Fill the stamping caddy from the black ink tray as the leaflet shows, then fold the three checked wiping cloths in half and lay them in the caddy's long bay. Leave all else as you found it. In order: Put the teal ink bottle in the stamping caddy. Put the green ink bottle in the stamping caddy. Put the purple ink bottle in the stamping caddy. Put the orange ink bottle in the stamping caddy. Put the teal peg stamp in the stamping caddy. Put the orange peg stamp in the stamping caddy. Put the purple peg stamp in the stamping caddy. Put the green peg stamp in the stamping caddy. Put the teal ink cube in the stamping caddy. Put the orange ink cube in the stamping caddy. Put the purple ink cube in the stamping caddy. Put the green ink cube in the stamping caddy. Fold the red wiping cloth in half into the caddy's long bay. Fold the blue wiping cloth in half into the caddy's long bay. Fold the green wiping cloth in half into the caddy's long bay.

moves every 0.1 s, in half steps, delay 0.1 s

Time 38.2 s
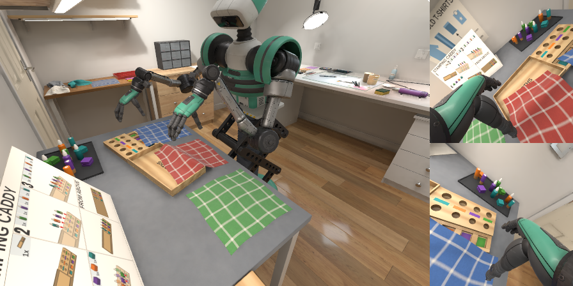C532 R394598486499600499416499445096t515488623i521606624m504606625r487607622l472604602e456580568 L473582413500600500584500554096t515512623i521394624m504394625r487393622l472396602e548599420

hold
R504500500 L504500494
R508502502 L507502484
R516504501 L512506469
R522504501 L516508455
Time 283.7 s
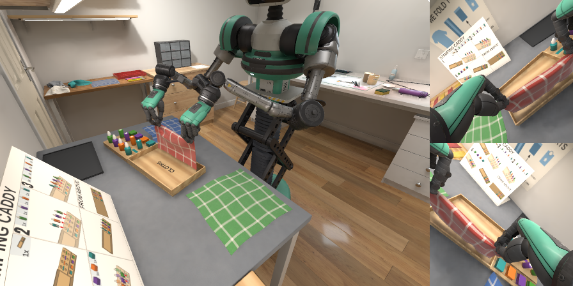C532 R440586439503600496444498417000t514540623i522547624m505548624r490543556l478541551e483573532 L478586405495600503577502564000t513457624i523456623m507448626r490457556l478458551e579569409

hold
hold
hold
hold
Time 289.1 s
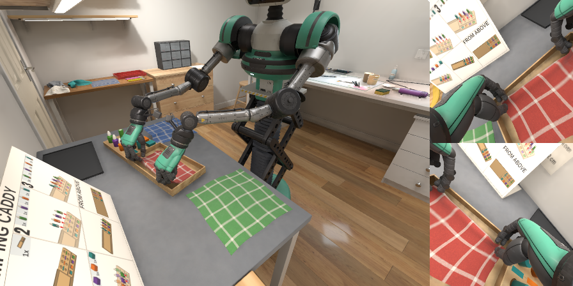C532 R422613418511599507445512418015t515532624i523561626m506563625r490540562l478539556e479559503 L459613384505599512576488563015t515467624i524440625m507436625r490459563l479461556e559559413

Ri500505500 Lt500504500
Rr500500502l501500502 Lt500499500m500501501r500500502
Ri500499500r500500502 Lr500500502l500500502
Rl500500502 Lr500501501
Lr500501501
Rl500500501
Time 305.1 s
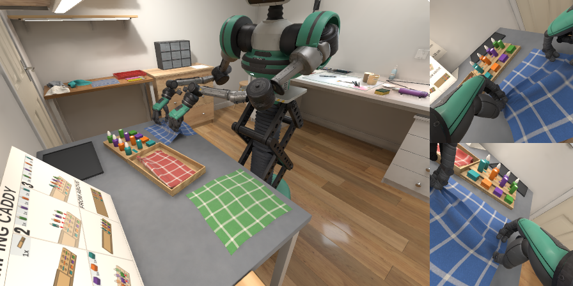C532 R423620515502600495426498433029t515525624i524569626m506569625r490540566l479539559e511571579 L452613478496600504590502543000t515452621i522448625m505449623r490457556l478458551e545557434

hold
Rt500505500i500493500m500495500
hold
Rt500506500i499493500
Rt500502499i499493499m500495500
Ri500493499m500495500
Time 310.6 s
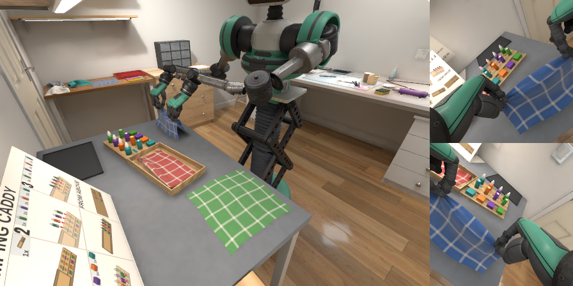C532 R424597516502600495428498430000t515539623i523546624m507549623r490543556l478542551e507567583 L452597477496600503588502547000t515452621i522448625m505449623r490457556l478458551e541549430

R504468496 L504468496e493480486
R504468494 L504468496e491470482
R504470494 L504470496e493472484
R502470496 L504470494
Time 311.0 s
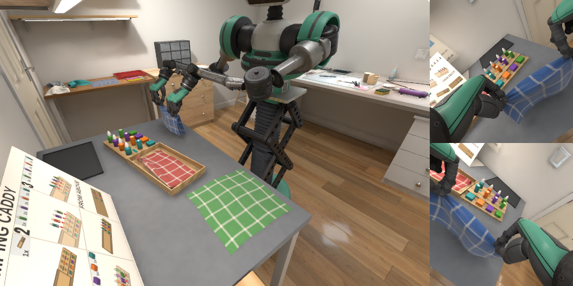C532 R425591514502600495428498430000t515539623i523546624m507549623r490543556l478542551e505566583 L453591476496600503588502547000t515452621i522448625m505449623r490457556l478458551e540544427

R502468496 L504468494
R504468496 L504468496e495478488
R504470496 L504470496e493466486
R504474496 L502472496e495470488
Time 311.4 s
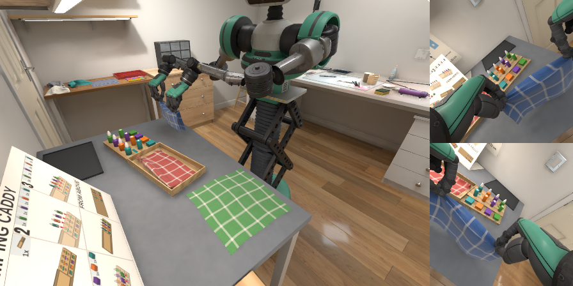C532 R426585514502600495428498430000t515539623i523546624m507549623r490543556l478542551e503565583 L454584475496600503588502547000t515452621i522448625m505449623r490457556l478458551e539539424

R502478496 L502478496
R502488498 L502488498
hold
hold
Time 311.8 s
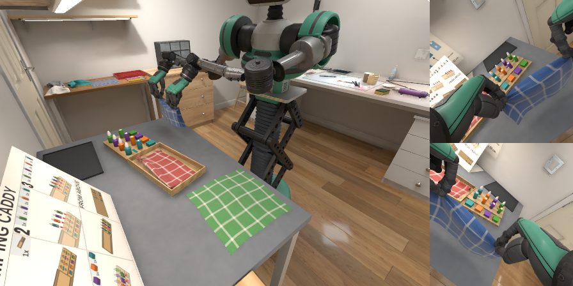C532 R426582513502600495428498430000t515539623i523546624m507549623r490543556l478542551e502564583 L454581475496600503588502547000t515452621i522448625m505449623r490457556l478458551e539537423

hold
hold
hold
hold
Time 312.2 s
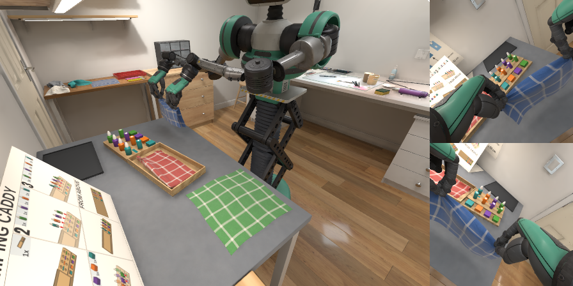C532 R426582513502600495428498430000t515539623i523546624m507549623r490543556l478542551e502564583 L454581475496600503588502547000t515452621i522448625m505449623r490457556l478458551e539537423

R500498500
hold
hold
hold
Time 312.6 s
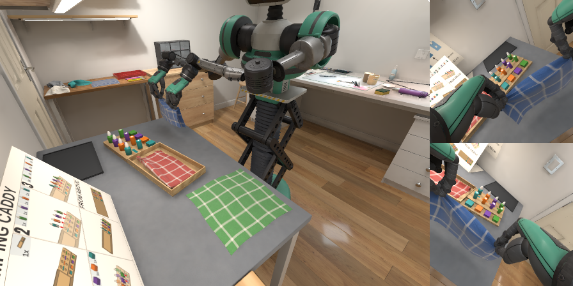C532 R426582513502600495428498430000t515539623i523546624m507549623r490543556l478542551e502564583 L454582475496600503588502547000t515452621i522448625m505449623r490457556l478458551e539537423

hold
hold
hold
hold
R503500490500498500500 L505498490
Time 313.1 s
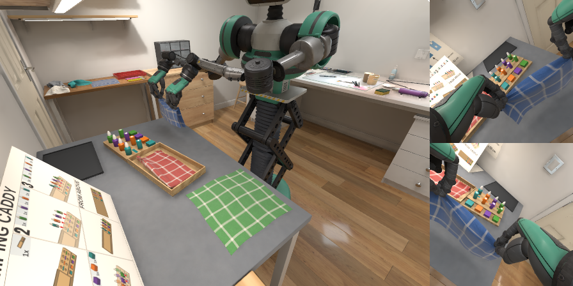C532 R426582513502600495428498430000t515539623i523546624m507549623r490543556l478542551e502564583 L454582475496600503588502547000t515452621i522448625m505449623r490457556l478458551e539537423

R509500475 L511498479500498500500
R514498459500496500500 L518500463500496500500
R517498447500496500500 L523500453500494500500
R519500439500494500500 L529500444502494500500
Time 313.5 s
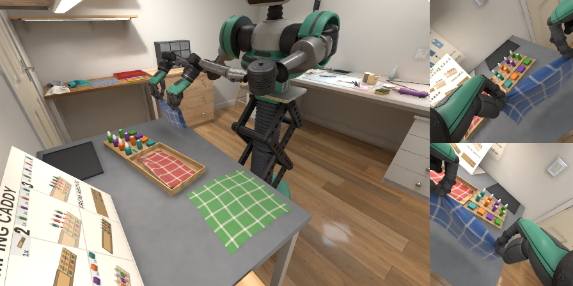C532 R428582507502600495430498429000t515539623i523546624m507549623r490543556l478542551e500564583 L456581469496600503587502549000t515452621i522448625m505449623r490457556l478458551e541538420

R520498435500494500500 L531500440502494500500e533500450
R522498433498494500500 L531500438500494500500
R522498433498494500500 L531498438500494500500
R522500433500492500500 L533498438500494498500
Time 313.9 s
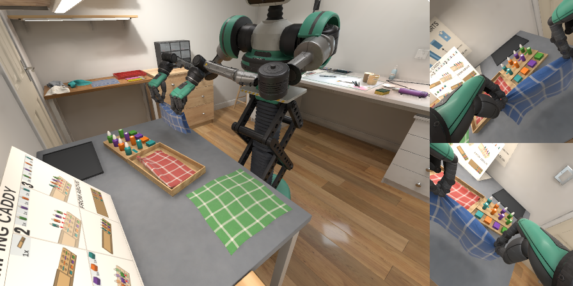C532 R432582494503600495433498426000t515539623i523546624m507549623r490543556l478542551e494563579 L462581457495600504585502552000t515452621i522448625m505449623r490457556l478458551e547538410

R522500433500492500500 L533500438500494498500
R520500433500494500500 L529500438500494498500
R520498431498494500500 L526500436500494500500e540492462
R516498429498494502500 L524500433500494500500
